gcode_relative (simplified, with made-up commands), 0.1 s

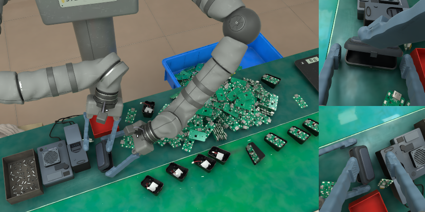R 477 -53 109, 37 -30 -88, -13 -95 27, 52. L 478 -30 22, -1 -82 -58, -100 1 0, 112. Camera 940 1 940, -55 16 -82, 24 97 3

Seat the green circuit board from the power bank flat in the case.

T2 G91 G1 X0.0 Y0.0 Z0.4 A-0.1 B0.0 C0.4 S92.2
